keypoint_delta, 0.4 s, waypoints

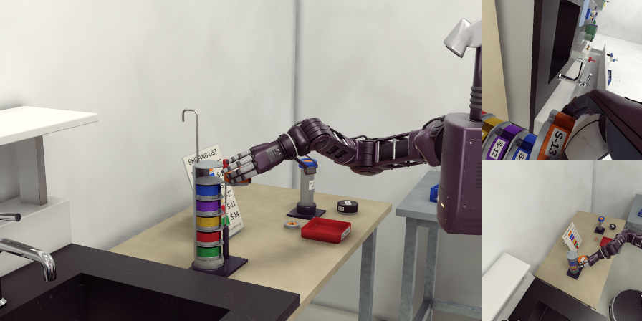R -1 405 1459, -78 49 40, -46 0 -89, 62, tips 13 2 106, 18 76 105, 3 77 105, -12 107 95, -28 91 84. Base. Camera 678, 0 24 97, 100 0 0

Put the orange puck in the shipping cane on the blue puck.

R476503522479495475502494497t500519500i500486500m500494500r500499500l500500500 B500500500
